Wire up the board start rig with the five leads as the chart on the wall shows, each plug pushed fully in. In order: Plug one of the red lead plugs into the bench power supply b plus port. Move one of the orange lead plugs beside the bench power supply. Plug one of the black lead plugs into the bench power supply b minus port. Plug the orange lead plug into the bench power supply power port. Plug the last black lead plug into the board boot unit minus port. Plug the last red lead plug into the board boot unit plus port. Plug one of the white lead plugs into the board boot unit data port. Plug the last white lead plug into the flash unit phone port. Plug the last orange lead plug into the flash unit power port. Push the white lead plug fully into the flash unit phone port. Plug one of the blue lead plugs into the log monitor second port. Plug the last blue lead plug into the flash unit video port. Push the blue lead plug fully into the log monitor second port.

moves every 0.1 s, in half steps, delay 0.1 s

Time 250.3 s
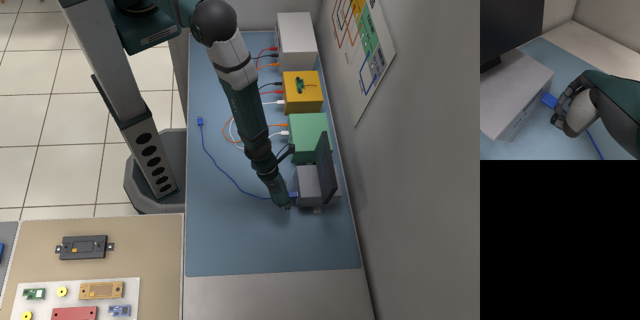C562 R538763355534592522517517403000t517537606i519553608m507545563e486633402

R502498500
R500500500500500502500
hold
hold
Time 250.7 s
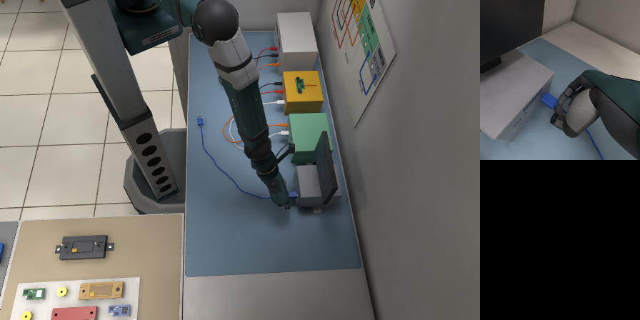C562 R538762355534592521516516403000t517537607i519553609m507545563e486632402

R502502502t502515490i503486489
Rt501506497i501497495m500498503
Rt500494500i499510499m500500506
R502500500t499489500i498514499m500499509
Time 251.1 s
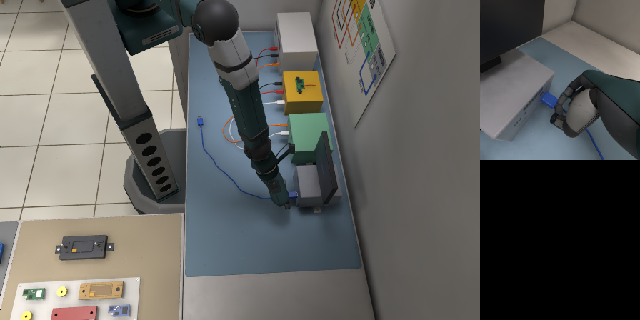C562 R538762355533592521517517403000t518538606i519554608m507544565e486632402

Rt499488501i498515501m500500504
Rm499500505
R502500502t500497500i500502500
hold
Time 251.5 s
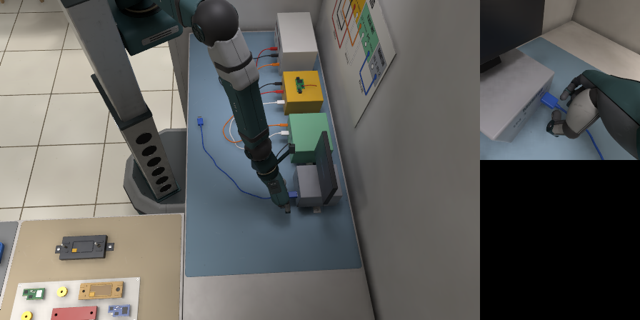C562 R538763355533592521517517403015t517526606i517569608m506543572e486632402

R500500502494502494500m500500501
R498500502485506483500i500499500
R496502504480508475500t500501500
R496502504478508470500
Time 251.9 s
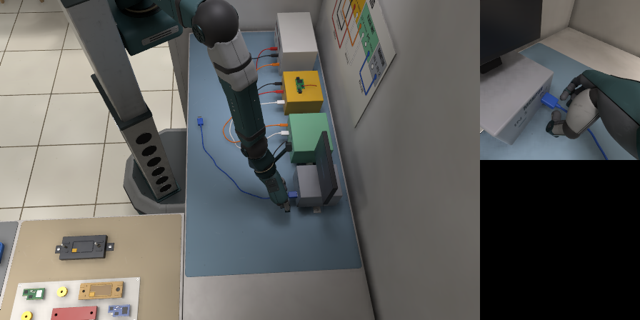C562 R538762355541590514515508402015t517526606i517568608m506543574e486633402

R498502504478508468500
R498504504478508468500
R498504504478506468500
R498502502478506468500
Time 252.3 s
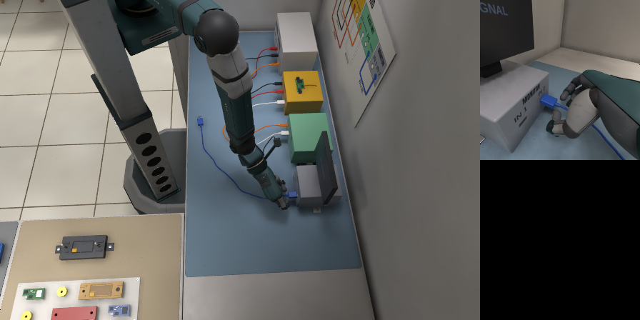C562 R538762355561579497509489401014t517527606i517568608m506543574e486640401

R498502502484504475500
R498502502
hold
R500500500500500498500
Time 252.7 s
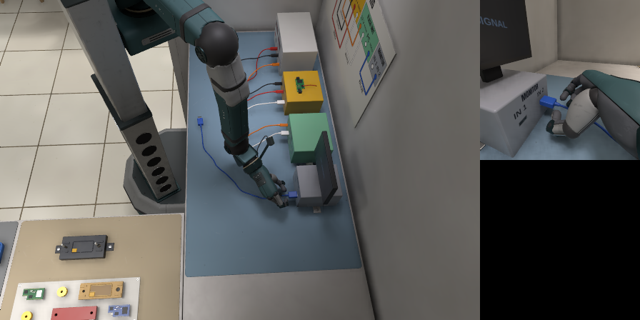C562 R538762355571570489505479402014t517527606i517568608m506543574e486648402

hold
hold
Rt500504500i500495500
hold
Ri500495500
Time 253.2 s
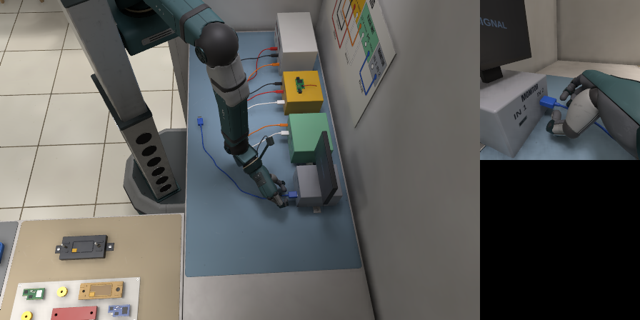C562 R538762355571569488505479402013t517527606i517567608m506543574e486648402

Rt500502500i500495500
Rt500502500i500495500
Rt500498500i501495500
Rt500497500i501495500
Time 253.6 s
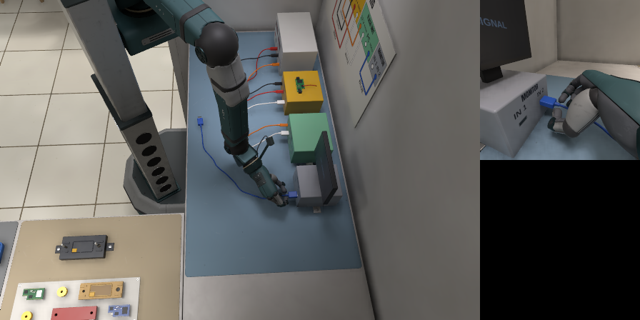C562 R538762355571569488505479402006t517531606i518560608m506543574e486648402

Ri501495500
Rt500498500i500495499
Rt500502500i500498499
Rt501508497i501494496m500500498
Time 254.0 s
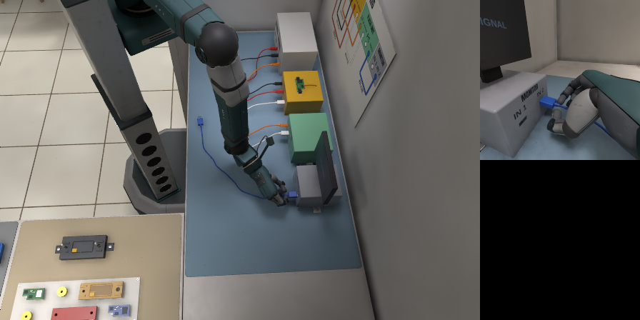C562 R538762355571569488505479402006t517529606i519555608m506543574e486648402

Rt501514495i502489493m500500497
Rt502517492i503485490m500500497
Ri503486491m500500497
Rt502514493i502485490m500500497
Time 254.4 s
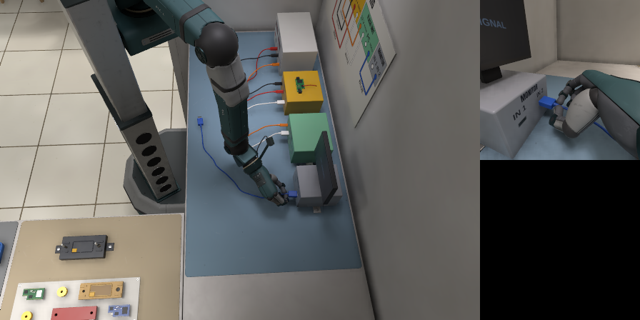C562 R538762355571569488504479402000t518536605i521553607m506543571e486648401

Rt502514493i503484490m500500497
Rm500500497
Rt502514492i504484489m500500497
hold
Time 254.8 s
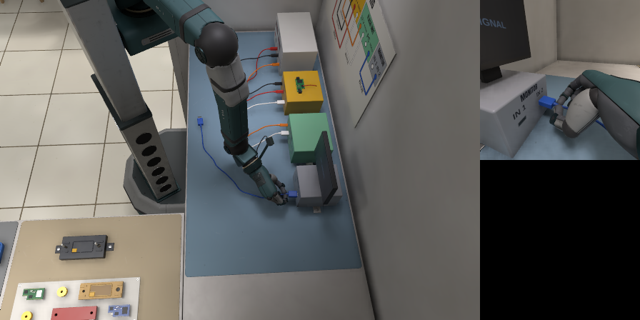C562 R538762355571569488504479402000t518537605i519552608m506544567e486648401

Rt502515491i504484488m500500497
R506496500498498500500
R508494501
R512492501498498500500m500501499
R512494501498498500500
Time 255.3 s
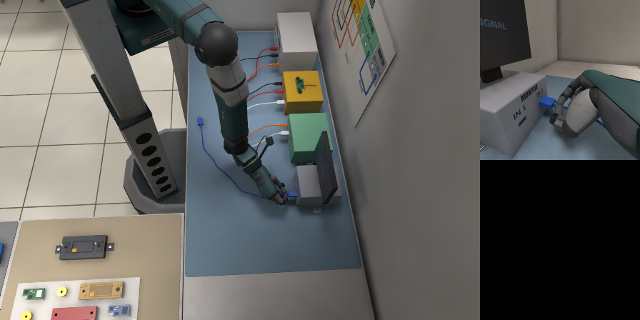C562 R538762355571569488505478402000t518537605i519552608m506544564e486648402

hold
hold
R514494499
R518492499498498500500
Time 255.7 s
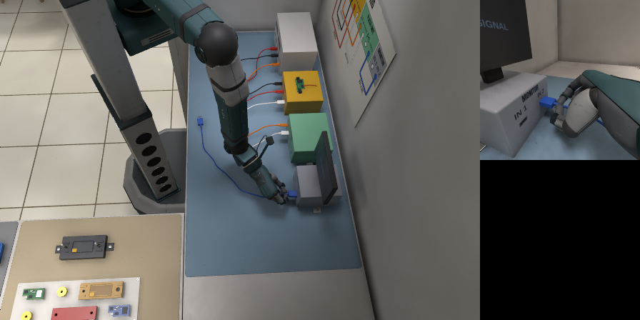C562 R538762355571569488505478403000t518538604i519552608m506545563e486648402

R520492499
R522492498
R522492498498498500500
hold
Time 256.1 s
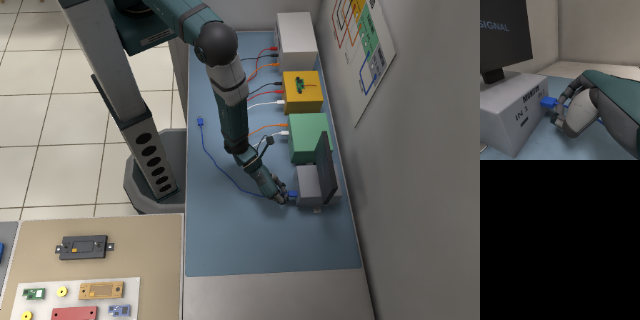C562 R539762356571569489506479402000t518538604i519553608m506545563e486647402

hold
R512496499t502511495i504483490
R504500500496500502500t501509497i503485492
R502500502t501507498i503487493
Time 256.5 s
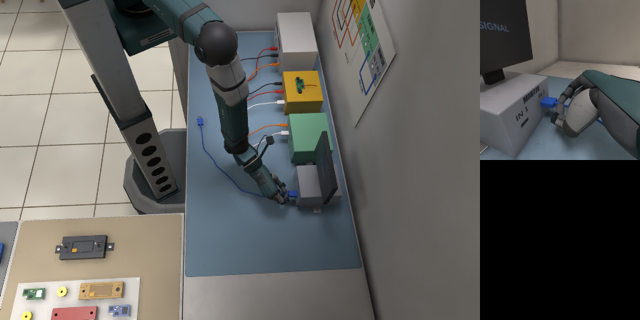C562 R539761356572569489505478402000t518539604i519554608m506545563e486647402

R502498500t501505498i502488494
Rt501504498i502489494
R506498498
R506496498t500503498i501490494
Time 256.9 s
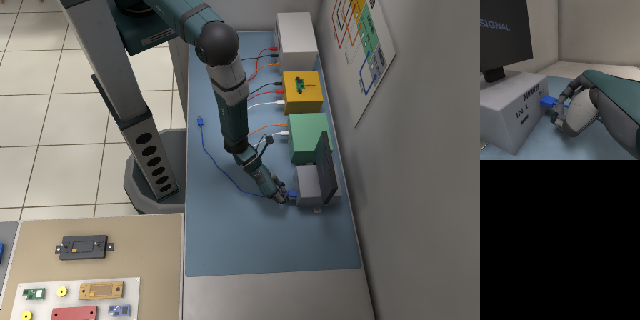C562 R538762356571569488505478403000t518539605i520554609m506545563e486647402

Rt500500501i500495496m500500502
Rt499493501i498506498m500499507
R508498503t498489502i496513499m500498508
Rt499490502i497514499m500500506
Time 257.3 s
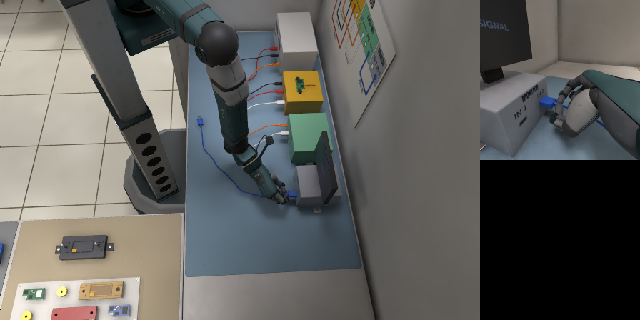C562 R538762356571569488505478403000t518537605i520555608m506544566e486647402

Ri498512500m500501507
Ri499507500m500501506
Rt500499500i500501501
R494496500i500498501
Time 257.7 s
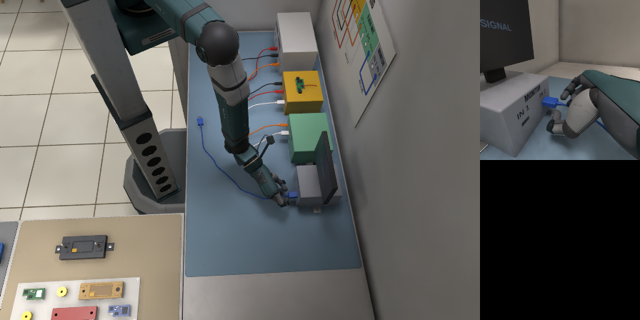C562 R539762356571569488506477403015t517527607i517570607m506544575e486647402

R468482502500504500500i500497500
R446470504500508500500
R460476503m500500498
hold
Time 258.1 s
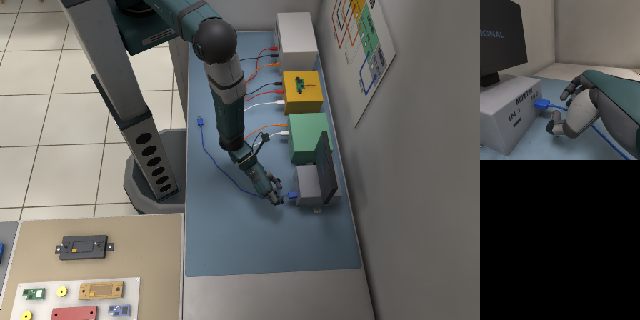C562 R532758356571569486503477403015t517526607i517568608m506544576e484643400

hold
hold
R470502530491492515500t499496500i499504500
R440502560484484533500
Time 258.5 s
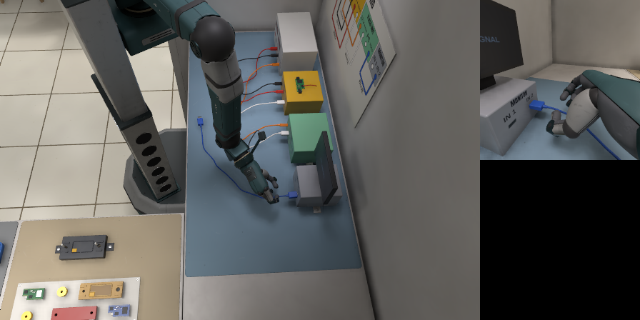C562 R531757356571569485502477403014t517526607i517568608m506544575e484642399

R431502571479480539500
R433504572479478539500i500501500
R435504572479478539500
R435504572479476539500
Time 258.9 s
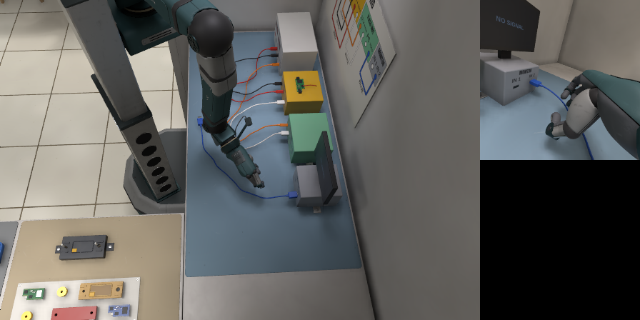C562 R516758370552584483523467408020t516523607i517572608m506544575e483637399

R433504572481476539500
R433504572481474537500
R433504574481474537500
R433506574481472537500
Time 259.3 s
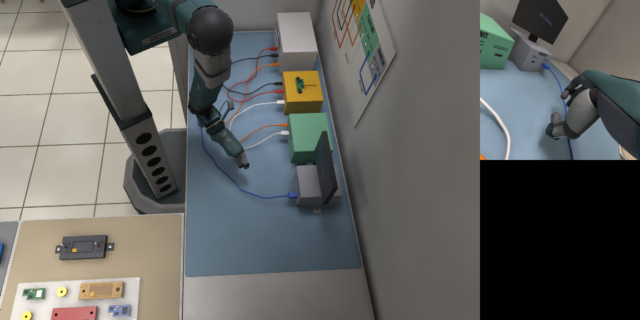C562 R501759386530593477549464420020t516523607i517572608m506544575e483636399

R435506572481470537500
R433506572481470537500
R433504574481470537500
R433504574481468537500
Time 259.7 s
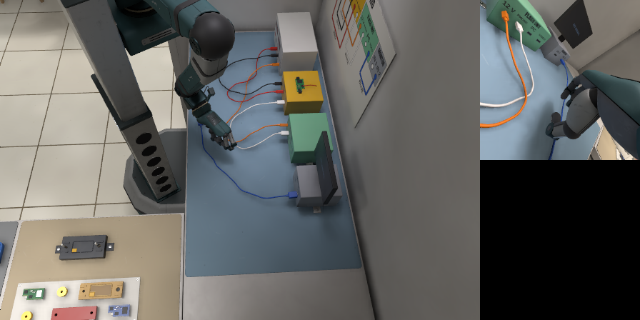C562 R485760401509594468574472439020t516523607i517572608m506544575e484641400

R433506572482466535500
R431508571482466535500
R431510573482464535500
R435510570484466533500
